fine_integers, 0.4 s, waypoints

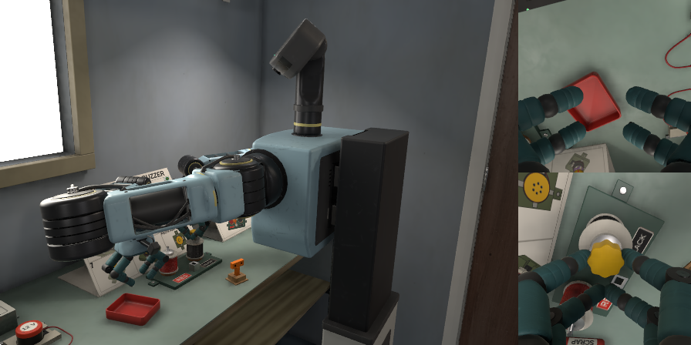R 482 -100 103, 0 0 -100, -92 -39 0, 23, tips 18 -18 130, 19 21 131, -19 6 126, -19 -6 126. L 351 241 132, 0 1 -100, 23 97 1, 32, tips 19 24 109, 19 -24 109, -19 -24 110, -19 24 109. Base. Camera -341 834 622, 51 -82 -24, -85 -53 3
48150,-9971,10294,26128,-17361,13,2274,1829,-1825,12952,1857,2069,13074,-1857,573,12597,-1857,-582,12590,35149,24139,13163,3625,31195,93,3199,1852,2396,10929,1857,-2424,10912,-1857,-2440,10959,-1857,2428,10920,0,0,0

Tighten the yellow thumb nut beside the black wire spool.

50085,-10408,10329,12110,-28990,-21,793,1827,-473,12445,1857,-391,12055,-1857,-321,12157,-1857,310,12152,35123,24175,13159,3625,31192,93,3181,1851,2391,10935,1857,-2449,10923,-1857,-2432,10969,-1857,2453,10932,-4,20,2
